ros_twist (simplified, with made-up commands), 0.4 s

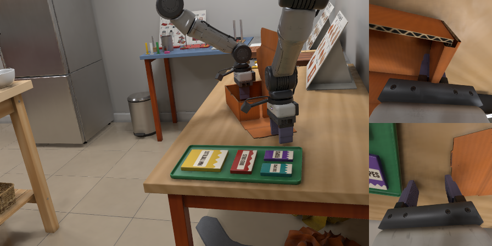R -71 -243 22, 0 0 -100, 26 97 0, 60. L 40 167 24, 0 0 -100, 27 96 0, 9. Base. Camera -660 -1096 469, 30 89 -35, 92 -36 -12

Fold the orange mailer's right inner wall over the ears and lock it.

right_twist: {linear: {x: 0.005, y: 0.018, z: -0.023}, angular: {x: 0.00, y: 0.00, z: 0.00}}
right_gripper: {position: 0.060}
left_twist: {linear: {x: 0.000, y: 0.000, z: 0.000}, angular: {x: 0.00, y: 0.00, z: 0.00}}
left_gripper: {position: 0.000}
cmd_vel: {linear: {x: 0.000, y: 0.000}, angular: {z: 0.000}}
